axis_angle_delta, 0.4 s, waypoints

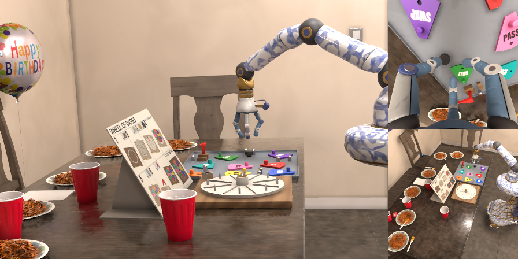R 582 -272 863, -1 1 -100, 85 53 0, 46, tips 0 -34 146, 26 14 146, -25 15 146. Base. Camera 403 2193 1292, 16 -97 -16, -99 -15 -5

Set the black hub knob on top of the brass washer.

position: 0.1 -2.9 -4.7; rotation: -0.72 -0.60 0.35 0.5; gripper: 4.8; thumb: 0.0 0.2 0.0; index: 0.2 0.2 0.0; middle: -0.2 0.2 0.0
base: 0.0 0.0 0.0
